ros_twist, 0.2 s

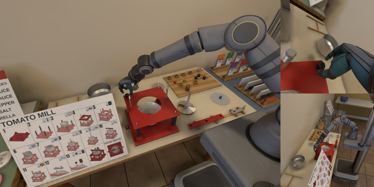R 496 407 946, 2 2 -100, 72 69 3, 20, tips 13 16 104, 13 62 105, 5 37 61. Base. Camera -15 475 1409, 71 -20 -68, -32 -95 -6

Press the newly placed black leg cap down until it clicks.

twist: {linear: {x: 0.029, y: 0.027, z: 0.028}, angular: {x: -0.02, y: 0.02, z: 0.00}}
gripper: {position: 0.021}
thumb: {thumb_x: 0.000, thumb_y: 0.000, thumb_z: 0.000}
index: {index_x: 0.000, index_y: 0.000, index_z: 0.000}
middle: {middle_x: 0.000, middle_y: 0.000, middle_z: 0.000}
cmd_vel: {linear: {x: 0.000, y: 0.000}, angular: {z: 0.00}}
